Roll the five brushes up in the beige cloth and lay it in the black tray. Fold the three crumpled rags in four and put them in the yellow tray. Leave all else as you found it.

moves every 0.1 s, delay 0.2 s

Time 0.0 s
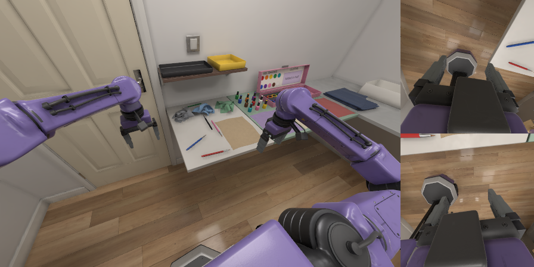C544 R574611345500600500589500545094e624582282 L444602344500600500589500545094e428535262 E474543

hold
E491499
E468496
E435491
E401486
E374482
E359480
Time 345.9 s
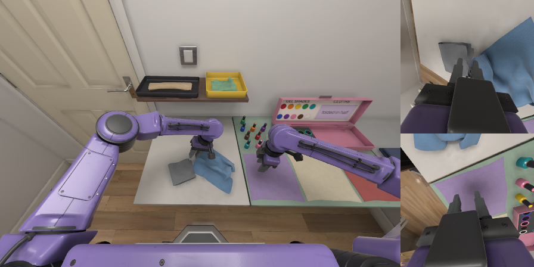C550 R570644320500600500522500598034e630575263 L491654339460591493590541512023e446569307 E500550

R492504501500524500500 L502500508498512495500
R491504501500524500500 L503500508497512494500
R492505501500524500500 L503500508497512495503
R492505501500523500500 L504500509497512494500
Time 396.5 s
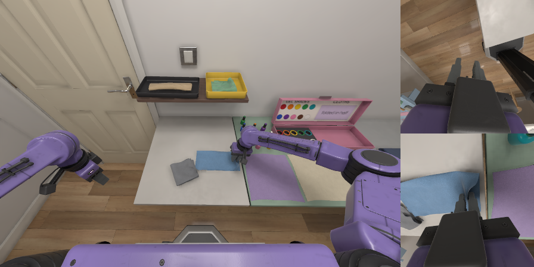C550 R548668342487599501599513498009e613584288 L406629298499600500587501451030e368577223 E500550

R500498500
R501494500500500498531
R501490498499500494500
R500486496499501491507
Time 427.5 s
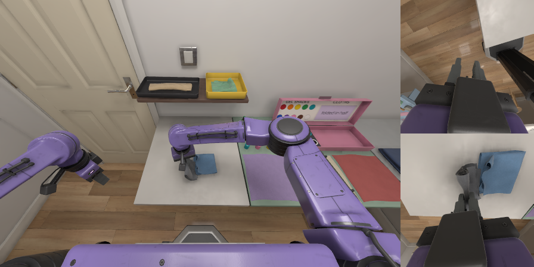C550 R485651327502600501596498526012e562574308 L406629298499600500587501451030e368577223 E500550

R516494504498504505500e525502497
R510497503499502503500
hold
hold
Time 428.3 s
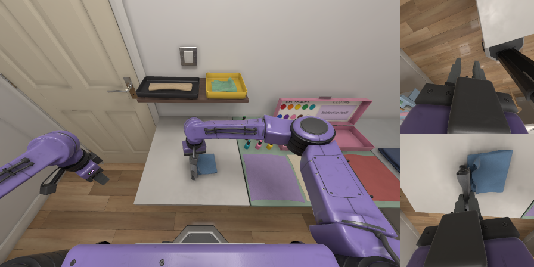C550 R493647329493600499598507520012e575573307 L406629298499600500587500451030e368577224 E500550

R510490503499504506500
R515490504498504509500
R520494504498504511500
R522498504498504514500e542513487
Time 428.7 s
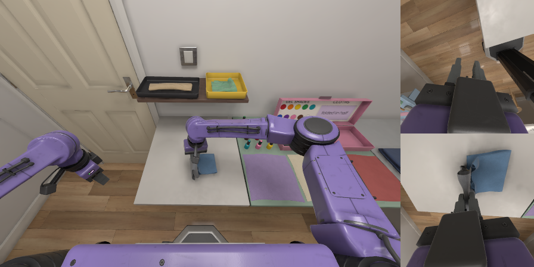C550 R494645330490600498598510518012e578572306 L406629298499600500587500451030e368577224 E500550

R523502503498503515500e543520483
R522505503498503516500
R521508503498502515500
R520511502498502515500
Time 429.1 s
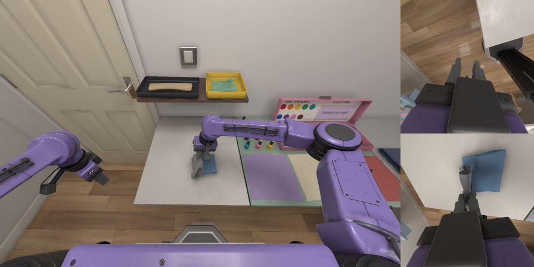C550 R501643331475597497596525513012e591576302 L406629298499600500587500451030e368577224 E500550

R519512502498501515500
R519514501498501515500
R518515501498501515500
R517516501499501514500
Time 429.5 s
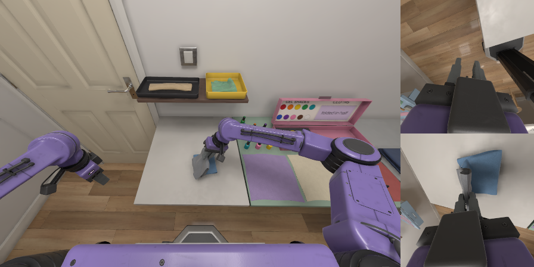C550 R508647332458591495590542510012e604583295 L406629298499600500587500451030e368577224 E500550

R515517501499502514500
R513518501499502514500
R512520500499501513500e512522481
R510520500499501513500
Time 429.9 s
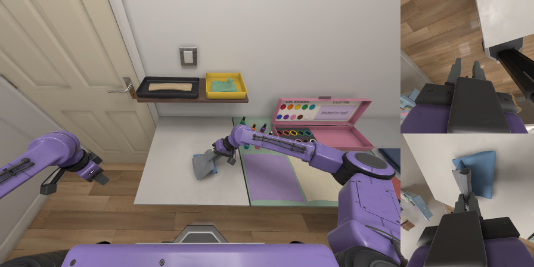C550 R514652333443582494582557508012e611589288 L406629298499600500587501451030e368577224 E500550

R508518500499501510500
R506514500499501508500
R503509500
R501505499500500502500
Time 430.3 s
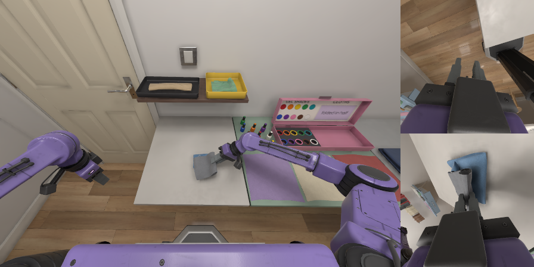C550 R518659333430572494571570506012e615597281 L406629298499600500587501451030e368577224 E500550

R500501500
hold
hold
R500503500500500501500
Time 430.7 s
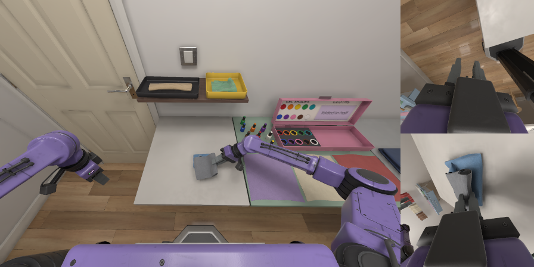C550 R518661333428570494569572506012e616598281 L406629298499600500587501451030e368577224 E500550

R499506500500499502500
R499508500499499503500
R499508501500499503500
R500505501500500502500
hold
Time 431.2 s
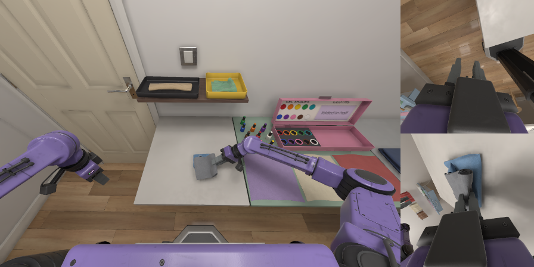C550 R518663333427568493568573506012e615599281 L406629298499600500587501451030e368577224 E500550

hold
hold
R499499500500500500507
R498498500500500500510
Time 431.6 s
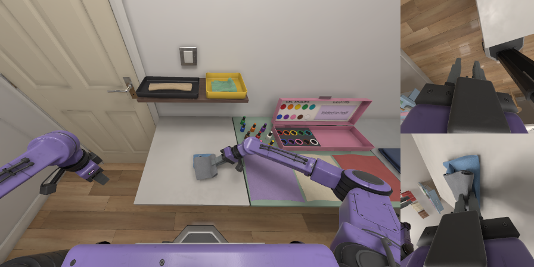C550 R518664333426567493567574506012e615600280 L406629298499600500587501451030e368577224 E500550

R497497499500500500507
R497497499500500500508
R497497499
R497497500
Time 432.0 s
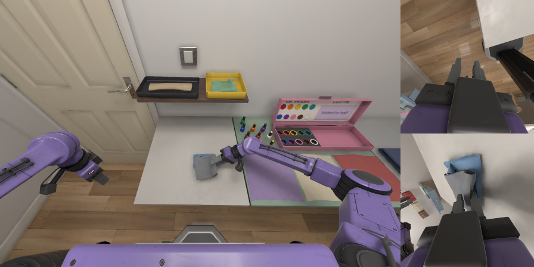C550 R517663333426567493567574506020e615600281 L406629298499600500587501451030e368577224 E500550

hold
hold
hold
hold
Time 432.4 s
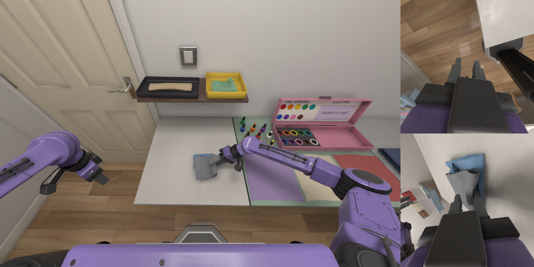C550 R517663333426567493567574506030e614599281 L406629298499600500587501451030e368577224 E500550

hold
R504499500
R508499501500500499503
R514498501500500497500
R518498501500500495505
R517496501501500491500
R513494501501500488508e503488502
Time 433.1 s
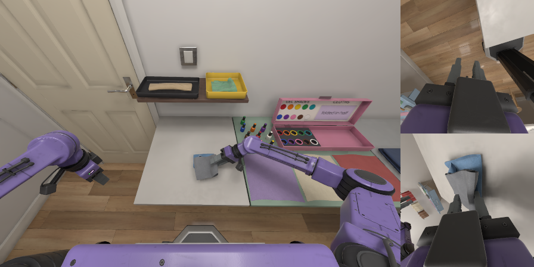C550 R519662333427568493568573506033e615598280 L406629298499600500587501451030e368577224 E500550

R508491501501500484500
R505489501501500482506
R503486500502500481500
R502483501502500481503
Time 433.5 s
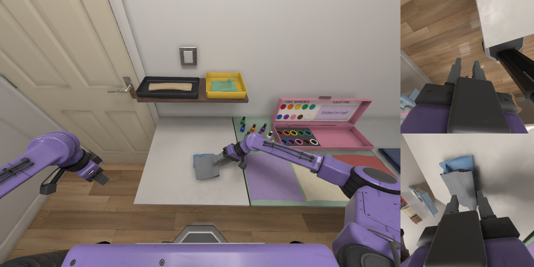C550 R524660333436577494576564507045e617594281 L406629298499600500587501451030e368577224 E500550

R501484501502500484500
R501487501501500488500
R501493500
hold
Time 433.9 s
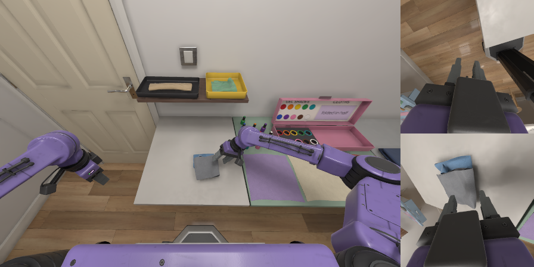C550 R525655334454589496588546508054e614587286 L406629298499600500587501451030e368577224 E500550

hold
hold
R501495500501497497497
R503488500503494493500e497494504
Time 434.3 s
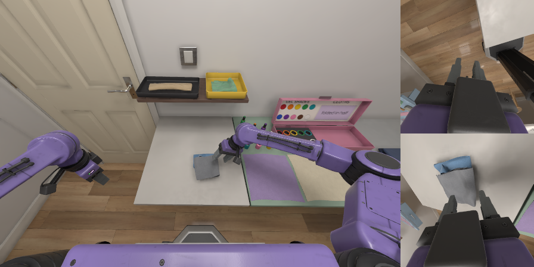C550 R525653334459591497591541508054e613585287 L406629298499600500587501451030e368577224 E500550

R505478501505491489494e493487508
R508471502506488485500e493480509
R508465503507487483494e490476511
R509463504507486482500
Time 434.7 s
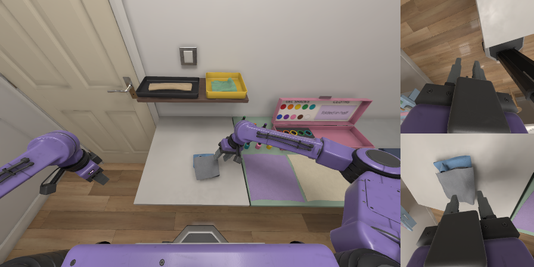C550 R526650334465594497593535514045e612583288 L406629298499600500587501451030e368577224 E500550

R508461505507486482494
R508459506507486482500
R508457506508484484495e488472507
R507455507508483487492e490474504
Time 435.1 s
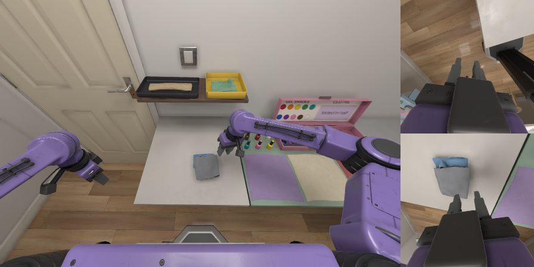C550 R529638335485599501594514531033e609574292 L406629298499600500587501451030e368577224 E500550

R505452508508481490500e494478501
R504449510508480493497e497479498
R503447512508479495500e498480497
R503445513508478495497e499481496
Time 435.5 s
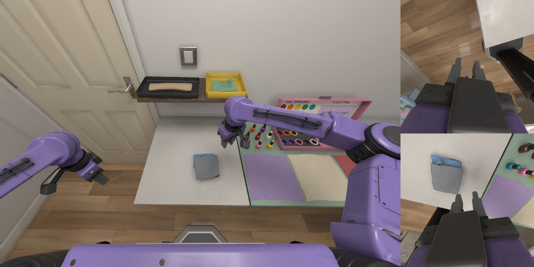C550 R531622337500600510587495550025e606565294 L406629298499600500587501451030e368577224 E500550

R502444515508478495500e497482497
R502445516508478495496e496484498
R502448517508478496500e496486498
R503452519508478496500e496489499
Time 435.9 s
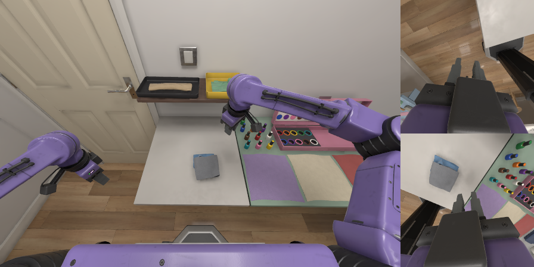C550 R532604342502598520570485569019e605558292 L406629298499600500587501451030e368577224 E500550

R504457522509479495500e495492501
R505461526510481493495e494494502
R507464533512482492500e492498505
R508465539513482492500e491501506
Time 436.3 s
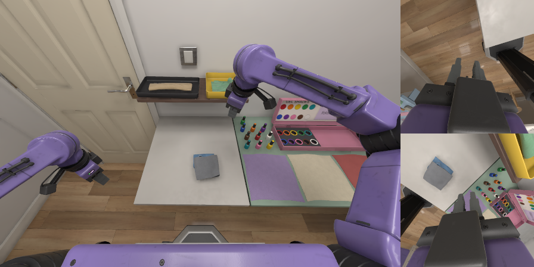C550 R533586348500596530549474583015e604554292 L406629298499600500587501451030e368577224 E500550

R509468546514482492500e490504508
R509472550514483492497e488507510
R508480555514484492500e487513512
R507487558514485492500e485515513
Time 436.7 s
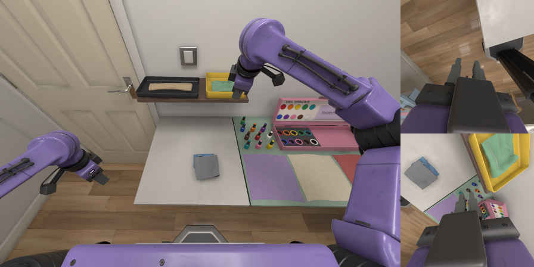C550 R535574361501590543527458587010e600554294 L406629298499600500587501451030e368577224 E500550

R507497562513489494500e482515514
R506505565512492495497e478515515
R505512566510495496500e475515514
R504517563509496497500e472514514
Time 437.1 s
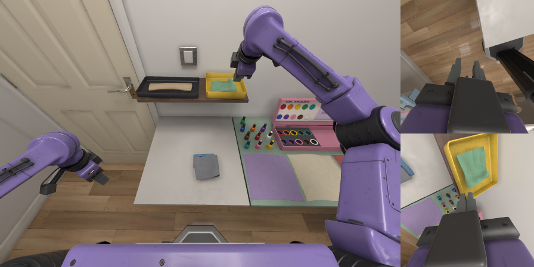C550 R538568380500583556507444583005e595557298 L406629298499600500587501451030e368577224 E500550

R504518553508497498500e476512511
R503516541507498499500e481510508
R502509524505499499500
R501504511
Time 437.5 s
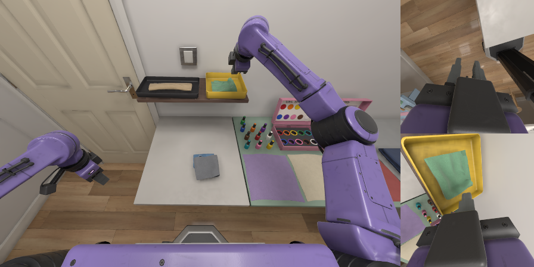C550 R539573402499577564500436577000e585562303 L406629298499600500587501451030e368577223 E500550

hold
hold
hold
R500504506
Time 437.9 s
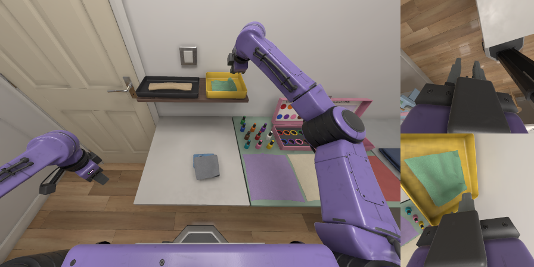C550 R540575408499575567498433575000e582563305 L406629298499600500587501451030e368577224 E500550

R500508513
R500515522501500501500
R500519528
R501523525502501501500
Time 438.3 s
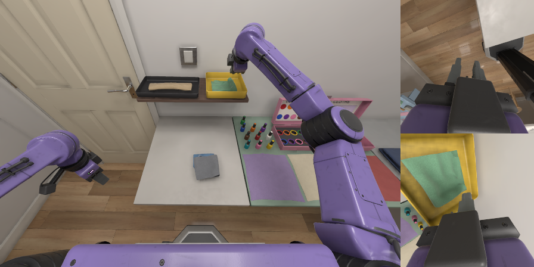C550 R540576410499574567499433574000e580563305 L406629298499600500587501451030e368577224 E500550

R502523519
R503522511
R504520506500500500500
R503516502499500500500
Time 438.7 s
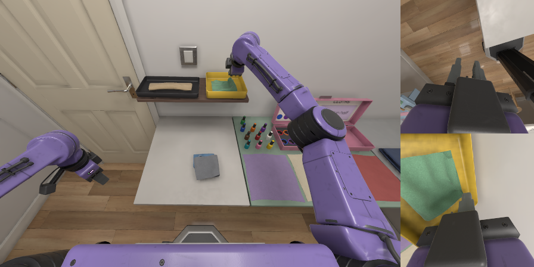C550 R540583418499574568500432574000e573564306 L406629298499600500587501451030e368577223 E500550

R503514501
R502512500
R502511500e504510500
R501508500e503509499
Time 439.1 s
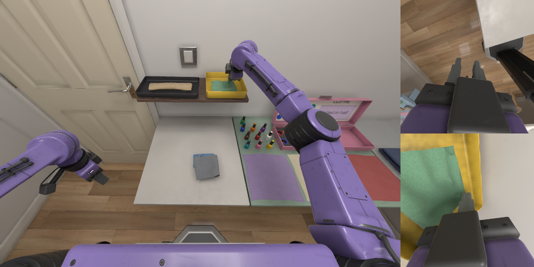C550 R541590420499574567500433574000e573567307 L406629298499600500587501451030e368577224 E500550

R500506500e502506499
hold
R500501500
hold
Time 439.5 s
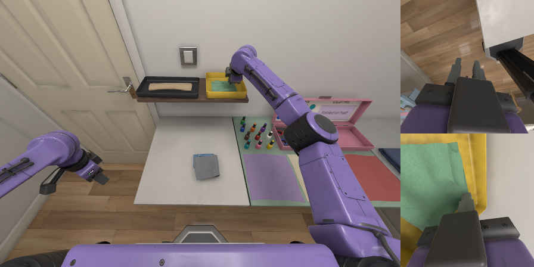C550 R541593420499574567500433574000e574570307 L406629298499600500587501451030e368577224 E500550

hold
R500499498
R501498496499500500500
R501498492497500500500
R501498488495499500500
